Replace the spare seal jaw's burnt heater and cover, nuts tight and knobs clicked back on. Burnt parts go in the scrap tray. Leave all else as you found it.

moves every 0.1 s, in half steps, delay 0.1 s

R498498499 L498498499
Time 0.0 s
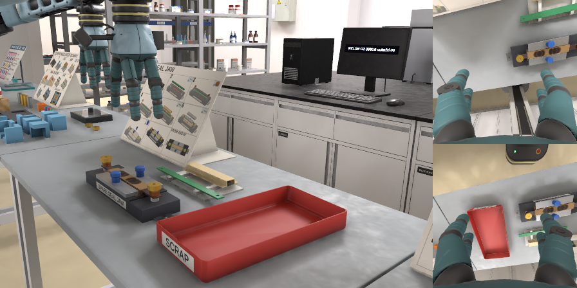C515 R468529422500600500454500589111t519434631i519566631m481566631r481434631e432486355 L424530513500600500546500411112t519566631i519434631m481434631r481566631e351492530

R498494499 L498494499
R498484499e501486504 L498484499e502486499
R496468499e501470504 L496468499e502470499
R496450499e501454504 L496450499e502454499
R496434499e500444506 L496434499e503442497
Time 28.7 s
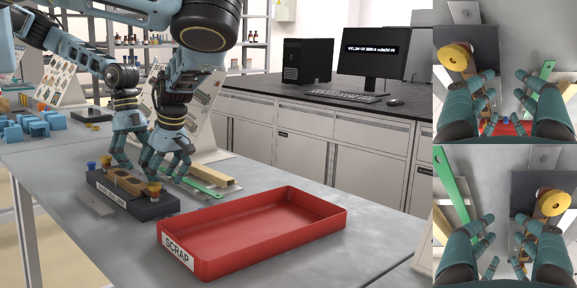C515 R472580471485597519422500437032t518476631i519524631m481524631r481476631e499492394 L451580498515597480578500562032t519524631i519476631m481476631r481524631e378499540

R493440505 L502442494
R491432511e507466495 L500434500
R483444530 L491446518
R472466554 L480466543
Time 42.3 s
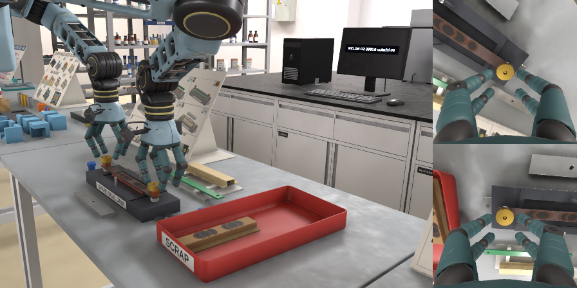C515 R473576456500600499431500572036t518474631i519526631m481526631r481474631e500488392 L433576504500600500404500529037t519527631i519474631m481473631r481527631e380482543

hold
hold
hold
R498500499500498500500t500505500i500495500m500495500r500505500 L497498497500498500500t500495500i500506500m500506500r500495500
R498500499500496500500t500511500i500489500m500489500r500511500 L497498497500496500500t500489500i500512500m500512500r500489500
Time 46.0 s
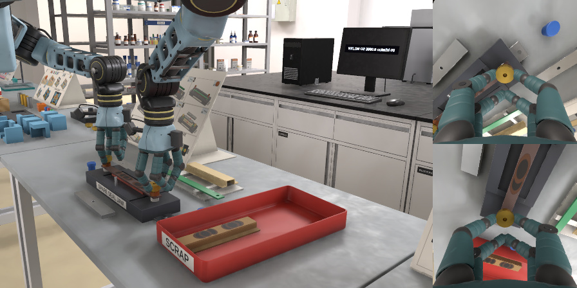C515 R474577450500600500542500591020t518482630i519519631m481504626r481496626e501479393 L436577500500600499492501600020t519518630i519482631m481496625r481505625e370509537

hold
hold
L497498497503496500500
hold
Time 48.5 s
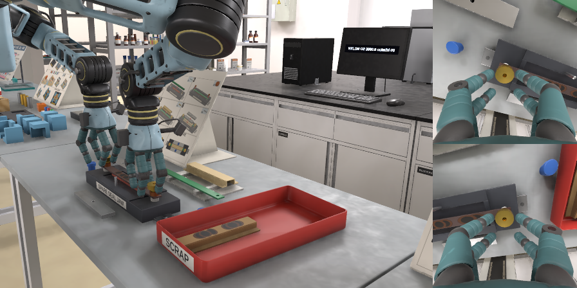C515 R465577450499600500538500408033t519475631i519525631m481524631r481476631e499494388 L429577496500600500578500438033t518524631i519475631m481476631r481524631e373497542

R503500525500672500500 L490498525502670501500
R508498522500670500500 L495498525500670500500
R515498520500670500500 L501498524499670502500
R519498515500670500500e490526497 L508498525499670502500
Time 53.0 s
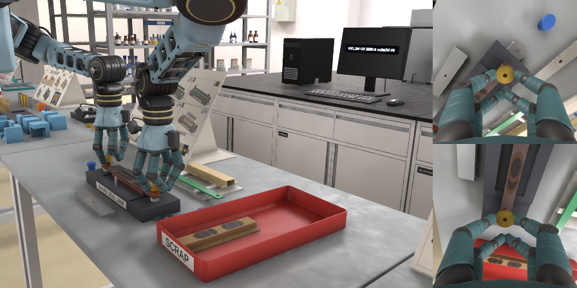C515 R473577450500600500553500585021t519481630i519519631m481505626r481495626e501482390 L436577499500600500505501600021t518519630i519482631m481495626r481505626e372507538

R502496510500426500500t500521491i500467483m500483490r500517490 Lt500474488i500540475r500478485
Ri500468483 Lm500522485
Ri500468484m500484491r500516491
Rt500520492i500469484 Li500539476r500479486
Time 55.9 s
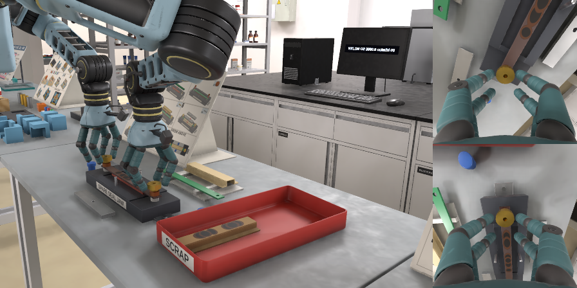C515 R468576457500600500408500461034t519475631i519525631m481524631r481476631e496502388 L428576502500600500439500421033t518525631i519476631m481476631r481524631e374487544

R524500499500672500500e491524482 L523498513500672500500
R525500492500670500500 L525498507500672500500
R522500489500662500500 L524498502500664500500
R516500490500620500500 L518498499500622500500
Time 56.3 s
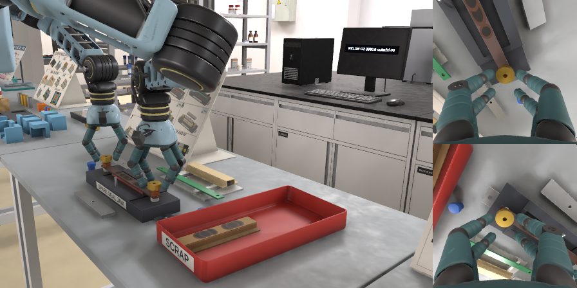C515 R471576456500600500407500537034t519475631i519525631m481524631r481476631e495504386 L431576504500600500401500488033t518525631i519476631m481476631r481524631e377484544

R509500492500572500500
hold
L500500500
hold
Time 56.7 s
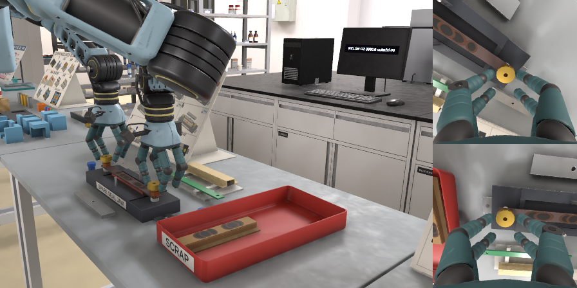C515 R473576455500600500430500572034t519475631i519525631m481524631r481476631e494507384 L433576504500600500404500529033t518525631i519476631m481476631r481524631e380482543

hold
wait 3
Rt500504500i500495500m500495500r500505500 Lt500495500i500505500m500505500r500496500
R497500500500498500500 L496498499500496500500
R497500500500496500500t500504500i500495500m500495500 Lt500495500i500505500r500496500
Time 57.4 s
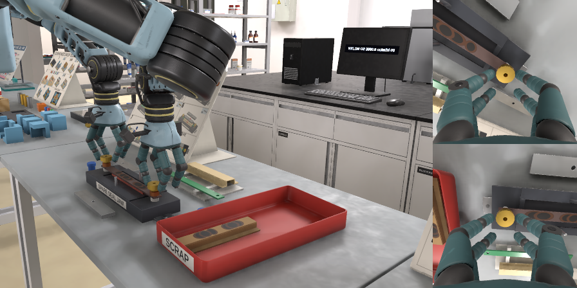C515 R473576455500600500431500572030t519477631i519523631m481522631r481478631e494507384 L433576504500600500404500529029t518523631i519478631m481477631r481523631e380482543

R496500502500486500500t500504500i500498500m500495500r500504500 L496498499501486498500t501500500i500505500m500505500r500496500
R492500504501446498500t500506498i500489497m500490497r500510497 L490498500501446498500t501499500i500502500m500501500r500499500
R484500507501398498500t500522490i500466482m500467482r500533482 L483498499500398500500t500483493i500525489m500523490r500477490e483506505
R478498508501360498500t500534479i500450462m500454463r500546463 L475500495500360500500t500468483i500543471m500541472r500459473
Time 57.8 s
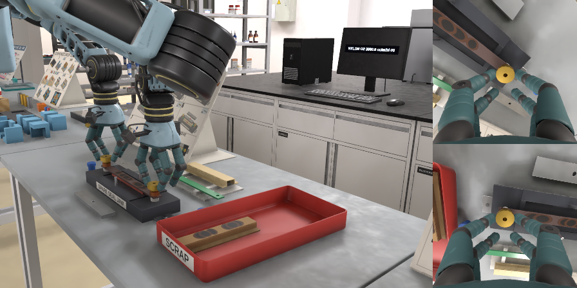C515 R473576456500600500421500562024t519480630i519521631m481514630r481485630e494506384 L432576504500600500401500516025t519522631i519480632m481482631r481519631e379482543

R472498506500340500500t499535477i500449456m500460463r500540463 L472500493500340500500t500462476i500550458m500545461r500455462
R472496500500334500500t499534480i500450460m500466470r500534470e511472524 L474498487500334500500t500466480i500546464m500530475r500470475
R471496495500330500500t500533481i500452462m500467472r500533472e512470520 L478498482500330500500t500468482i500545467m500528478r500471478
R473496489500330500500t500532482i500453464m500468473r500532474e512468517 L482498478500330500500t500470484i500544469m500527480r500473481
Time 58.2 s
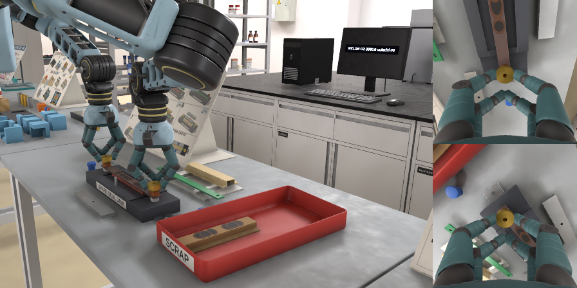C515 R469577457500600500401500486020t518482629i519519630m481505626r481495625e496504387 L429576503500600500420500440021t518518630i519482631m481496625r481505625e375485544

R475498483498330499500t500531483i500453465m500469474r500531475e511470512 L487498474500328500500t500470485i500543471m500526482r500474482
R479498478498330499500t500530484i500454467m500470476r500530476e512468504 L493498474500330500500t500471485i500542472m500525482r500475483
R485498475500330500500 L497498472500328500500t500472486i500541473m500524483r500476483
R491496472500330500500i500455468m500471477r500529477 L504498473501328498500t500473487i500540475m500523484r500477485
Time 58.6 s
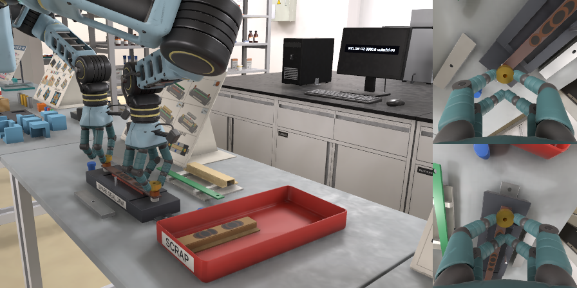C515 R465577454500600500459500409021t519482629i519519630m481505626r481495626e498498389 L427576499500600500508500400021t518519630i519482631m481495626r481505626e373491544

R497496472500330500500t500529484 L510498475501328498500i500539476m500523485
R503496471500330500500t500529485i500455469m500471478r500529478 L515498479501330498500t501474488m500522485r500478486
R509498473500328500500e511460493 L519498482500330500500
R515496476500328500500 L523498488498330499500i500538477m500521486r500479486
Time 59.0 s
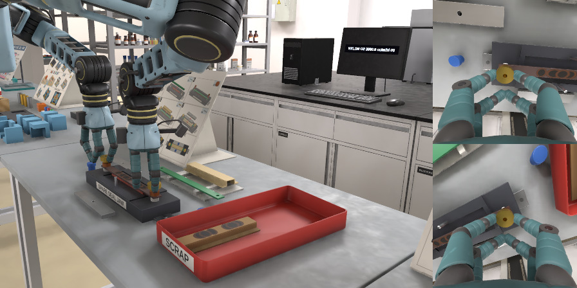C515 R465576451499600500535500406021t519482629i519519630m481505626r481495626e499495388 L429576496500600500576501435021t518519630i519481631m481495626r481505626e373495542

R519496479501328498500 L525498492500328497500t500475489i500537478m500521487r500480487e507530488
R523496485501330498500 L525498497501328498500m500520487
R525498492500330500500t499528485i500457470m500472478r500528479 L525498505501328498500i500536479r500480488
R525498497500330500500 L522498510501330498500
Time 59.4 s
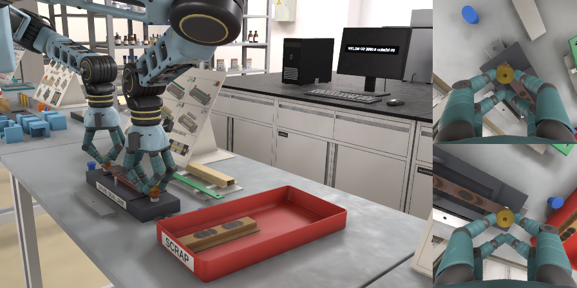C515 R469576448500600500598500479021t519482629i519519630m481505626r481495626e500488387 L433576495500600500596500529021t518519630i519481631m481495626r481505626e374502540

R526496503500330500500t499528486i500457471m500472479r500527480e503464518 L520498514501330498500t500477490i500536480m500519488r500481489
R524496509500330500500 L515498520501330498500i500535480r500482489
R521496515500328500500 L511498522500330500500m500518489
R518496519500328500500 L505498525500330500500t500478491i500534481r500483490e482520493
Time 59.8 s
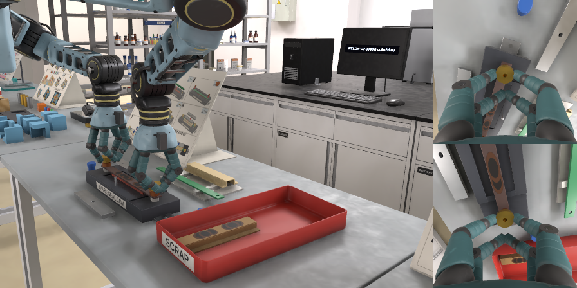C515 R472576448500600500584501554021t518482629i519519630m481505626r481495626e501484388 L436576498500600500547500588021t518519630i519481631m481495626r481505626e373505539

R514496521500336500500 L501498524500338500500m500517490
R507496516501378498500t501528486m500473480 L498498519501378498500
L497498510501426498500
R500498503500468500500 Lt500478491i500533482m500516490r500484490
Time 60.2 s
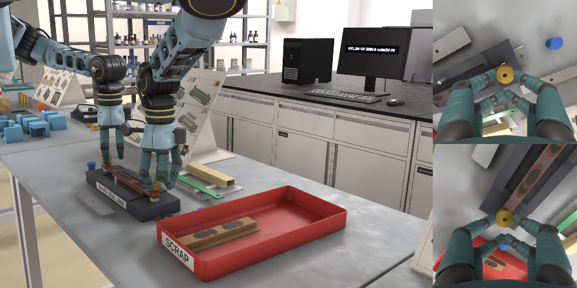C515 R474576451500600500518500598021t519482630i519519630m481505626r481495626e501480393 L436576501500600500468500595021t518519630i519481631m481495626r481505626e370509538

R499498502 Lt500479492r500484491
Li500532483m500516491r500485491
hold
Lm500515492r500485492
Rt499521490i500466481m500479486r500521486 Lt500484494i500524489m500511494r500489494
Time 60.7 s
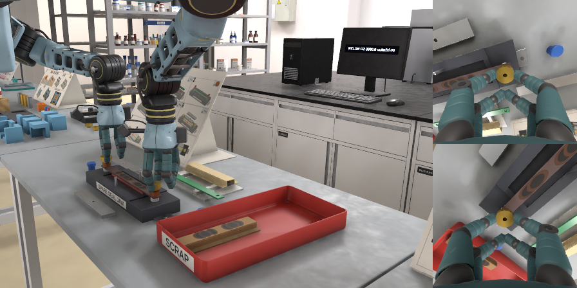C515 R474576452500600499513501599021t519482630i519519630m481505626r481495626e501480393 L436576501500600500463500593021t518519631i519481631m481495626r481506626e369509537

R498496499500502500500t500508498i500487496m500492496r500508496 L500498500500502500500t500495498i500509497m500504498r500496498
R497496497500512500500t500499500i500501500m500501500r500499500 L500498497500512500500t500501500i500499500m500499500r500501500
R495498491500554500500t500497500i500503500m500503500r500497500 L500498490500554500500t500503500i500497500m500497500r500503500
R493498484500600500500t500496500i500504500m500504500r500496500 L501498483500602500500t500505500i500495500m500495500r500505500
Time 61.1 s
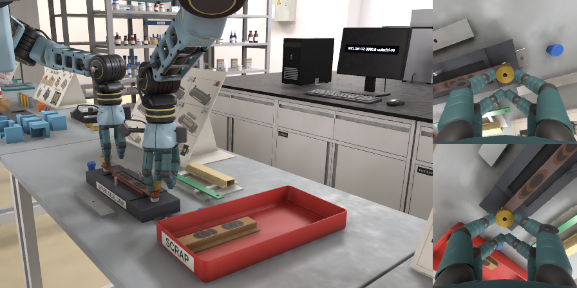C515 R474576452500600499516501599025t519479630i519520631m481507627r481494626e501480393 L436576501500600500465500594025t518521631i519480631m481493627r481507627e369509538

R488500480500640500500 L499500476502640501500t500506500i500495499m500488502r500511502
R485500477500660500500e501520470 L496498473502660501500m500487503r500513503
R479500481500668500500t500501500m500509502r500491502e499524476 L489500473502668501500t501500500i500499500m500488504r500512504
R474500484501670498500t500500501m500511503r500488503e498526480 L483498476500670500500m500492503r500508503
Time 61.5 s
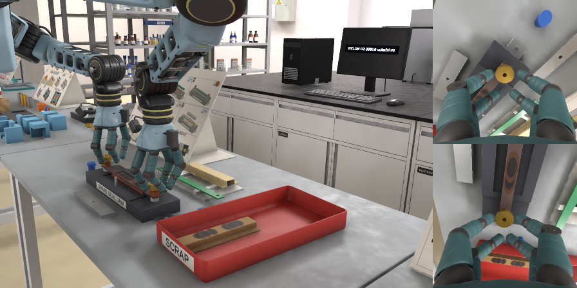C515 R473576449500600499575501567031t519476630i519523631m481510627r481490626e501482390 L436576498500600500533500594036t518527631i519475631m481483629r481517629e372507538

R472498493501670498500i500501500m500512504r500488504e497528487 L478498480499670502500m500495502r500505502
R471498497501672498500t500499501m500509503r500491503e495532493 L474498487499670502500
R472498503500672500500e494534498 L473500491499670502500m500498500
R474500510500672500500r500497501e494534501 L471500497500672500500r500501500
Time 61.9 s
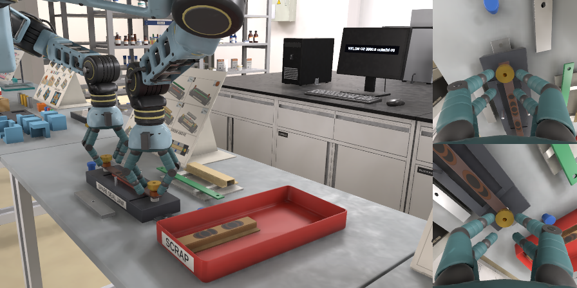C515 R468576448500600500596500473032t519476631i519524631m481523631r481477630e500488387 L433576495500600500597500523033t519525631i519475631m481476631r481524631e374502540

R476500514500672500500e493536505 L472500503500672500500
R481500518500670500500t499499500m500501500e491538508 L472498509500672500500
R485500521500672500500r500499500e491536508 L476498514500670500500
R491500524500672500500e490536510 L479498516499670502500
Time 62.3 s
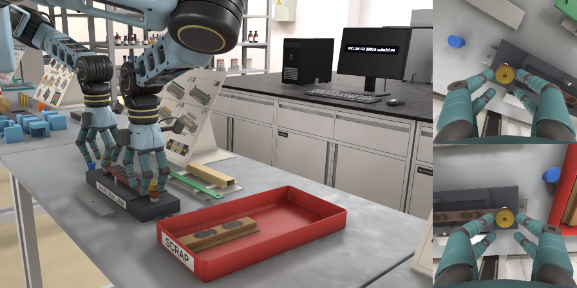C515 R465576450500600500539500408033t519475631i519524631m481524631r481476631e499493388 L429576496500600500578500438033t519525631i519475631m481476631r481524631e373496542

R497500526501672498500e491534508 L485498521500670500500
R503500525501670498500e489534507 L491500524500672500500e502460510
R510498523501670498500e490532502 L495498525500672500500
R515498520500672500500e490530500 L501498524500672500500
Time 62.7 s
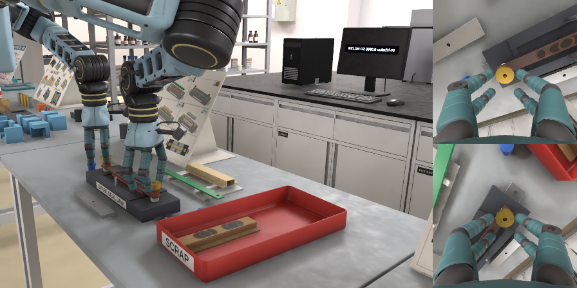C515 R465576454500600500462500407033t518475631i519524631m481524631r481476631e498497389 L427576499500600500512500401033t519525631i519475631m481476631r481524631e372492543

R519498515500672500500e491526495 L507498523502672501500
R522500510500672500500 L514498521500672500500
R525500505500670500500 L519498518502672501500
R526500500501670498500 L521498515500670500500
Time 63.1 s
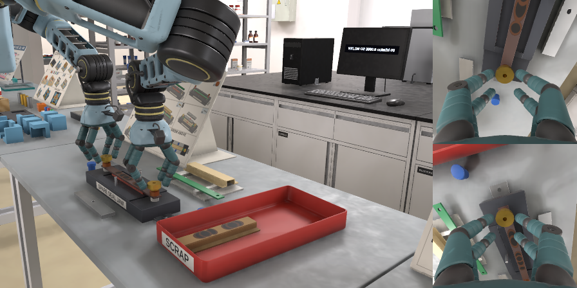C515 R468576457500600500404500472033t518475631i519524631m481524631r481476631e497501388 L428576503500600500430500429033t519525631i519475631m481476631r481524631e374486544

R523500493501672498500 L524498509500670500500
R522500489500664500500 L524500502500662500500
R514500489500622500500 L518500499500622500500
R509500492500572500500
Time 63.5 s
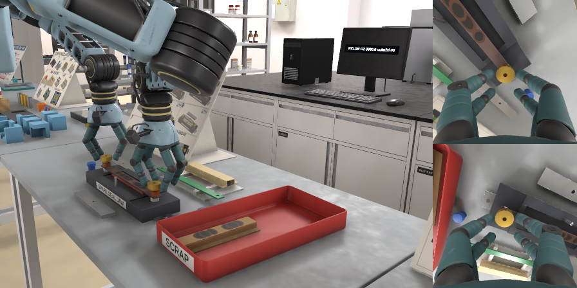C515 R472576456500600500417500556033t518475631i519524631m481524631r481476631e495505385 L432576504500600500400500508033t519525631i519475631m481476631r481524631e378483544

hold
L500498500500512500500
hold
hold
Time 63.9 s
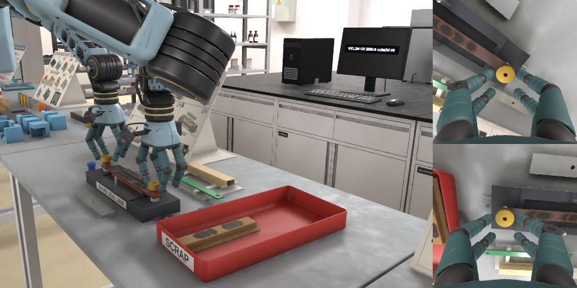C515 R473576456500600500431500572033t518475631i519524631m481524631r481476631e494507383 L433576504500600499405500530033t519525631i519475631m481476631r481524631e380482543

hold
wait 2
Rt500505500i500495500m500496500r500504500 L497500497500498500500t499496500i500505500m500505500r500495500
R498498499500496500500 L497500497500496500500
Rt500505500m500496500r500504500 L497500497500494500500t500496500i500505500r500495500
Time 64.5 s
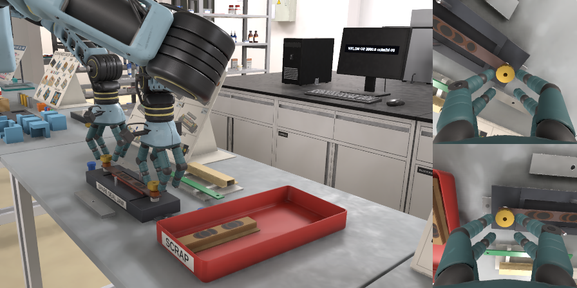C515 R473576456500600500431500572029t518477631i519523631m481523631r481477631e494507383 L433576504500600499405500530030t519523631i519477631m481477631r481522631e380482543

R497498500500486500500t500505500i500501500m500496500r500504500e503492505 L496500499500486500500i500505500m500505500r500495500
R490500502500446500500t501500500m500496500r500504500 L490500500500446500500t500492498i500513496m500512496r500488496
R484500507500398500500t500516494i500475490m500478491r500522491 L483500499502400501500t500476489i500535481m500534481r500466481
R477498510500360500500t500530484i500455473m500460474r500540474 L477500497503360500500t500464478i500549460m500546462r500454461e478516505
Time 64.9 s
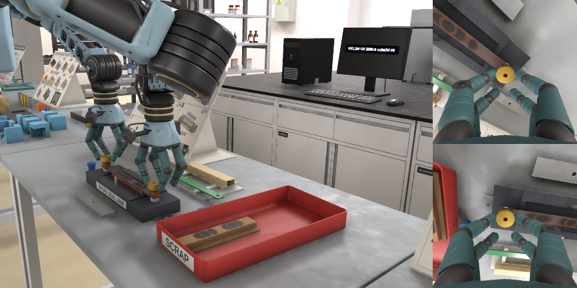C515 R472576456500600500417500556024t519481631i519521631m481515630r481485630e495506385 L432576504500600500400500509022t518520631i519482631m481492627r481508627e378483543

R472498506500340500500t500535477i500450461m500457464r500543464 L472498493501340498500t500464477i500548460m500537467r500463467e476518504
R472498500500334500500t500531482i500455469m500472478r500528478 L474498487501334498500t500466480i500547463m500532473r500468473
R471498495500330500500t500527485i500460474m500477483r500524483e512470520 L477498481500330500500t500467482i500546465m500531475r500469475
R473496489500330500500t500525487i500461476m500479486r500521486 L482498478500330500500t500468482i500546466m500530476r500470476
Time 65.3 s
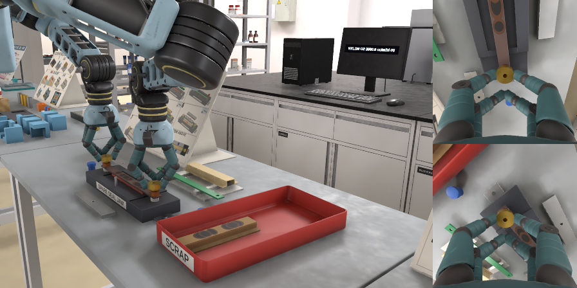C515 R469576457500600500401500486020t519482630i519519631m481505625r481495625e496504387 L429576503500600500420500440021t518519630i519482631m481495625r481504625e375485544

R475496483500330500500t500524488i500463478m500480487r500520487 L487498474500328500500t500469483i500545467m500530477r500470477
R479496478500330500500i500463479 L493498471500328500500t500469484i500545468m500529478r500471478
R485498475500330500500t500524489i500464479m500481488r500519488 L498498470500328500500t500470484i500544468
R490498471500330500500e511466496 L504498473501328498500i500544469m500528479
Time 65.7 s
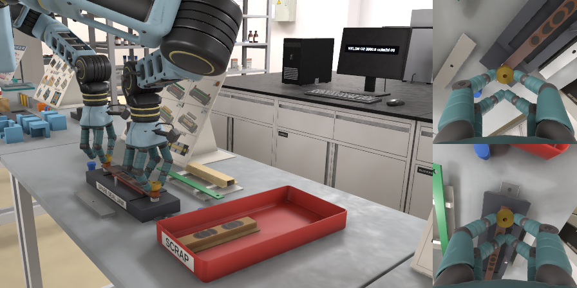C515 R466576455500600500449500414021t519482630i519519631m481505625r481495625e497499389 L427576500500600500497500400021t518519630i519482631m481495626r481505626e373490544

R495498471500330500500e511462496 L509498473500330497500t501471485i500543470r500472479
R503496471500330500500 L516498477500330497500i500543471m500527480r500473480
R509496473500330500500 L519498479500330497500e506532489
R515498476500330500500t499523489i500465480m500482488 L524498486500328500500t500472486i500542472m500527481e510532488
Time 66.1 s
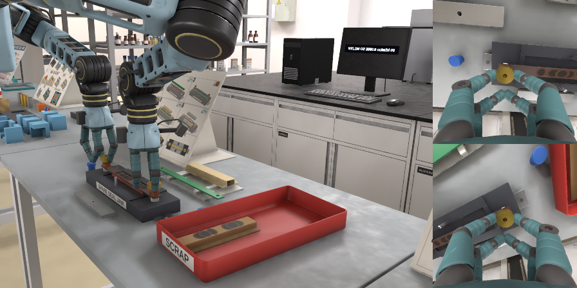C515 R465576451500600500535500406021t519482630i519519631m481505626r481495625e499494388 L429576496500600500576500435021t519518630i519482631m481495626r481505626e373495542

R519498479500328500500 L525498492500328500500m500526481r500474481e510530488
R523498485500328500500m500482489r500518489 L525498497500330500500
R524496489500328500500 L526498503501330498500
R527496496500330500500e506462505 L524498509501330498500
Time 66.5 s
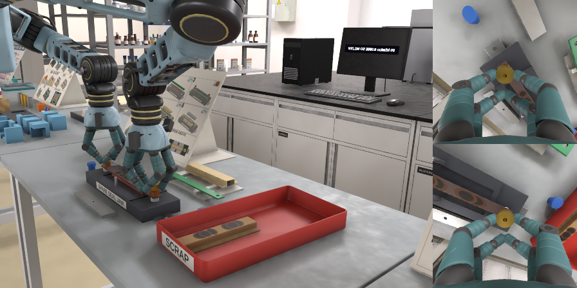C515 R469576448500600500598500479021t518482630i519519631m481505626r481495626e500488387 L433576495499600500596501529021t518519630i519481631m481495626r481505626e374501540

R526496500500330500500e503466515 L520498514501330498500
R525498507500330500500e504464521 L516498518501330498500t500473487i500541473m500525482r500475482
R523498513500330500500 L511498522501330498500
R519496518500330500500 L505498525501328498500
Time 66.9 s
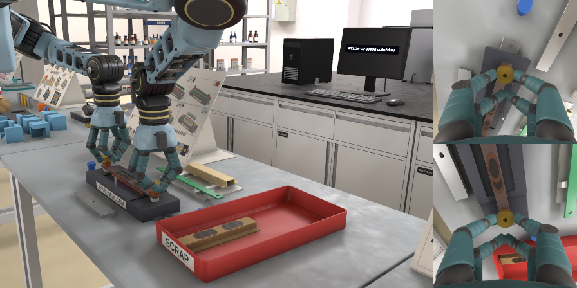C515 R472576449500600499578501563021t518482630i519519631m481505626r481495626e501482389 L436576498500600500538501593021t518519630i519482631m481495626r481505626e373506538

R514496521500338500500 L501498524500336500500
R507496516500378500500 L498498519500378500500
hold
L499498504503468500500
